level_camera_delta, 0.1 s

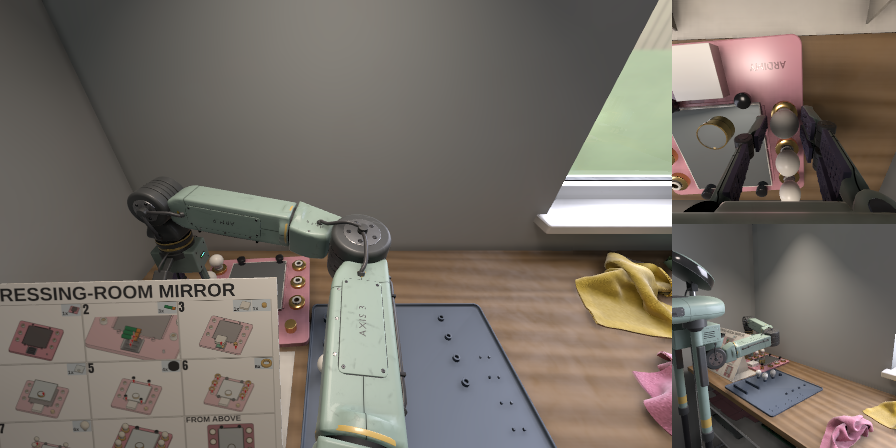R -314 482 418, 0 100 0, -100 0 0, 42. Base. Camera 548, 0 56 83, 100 0 0

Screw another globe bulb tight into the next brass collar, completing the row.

R500500500500500500489 B500500500
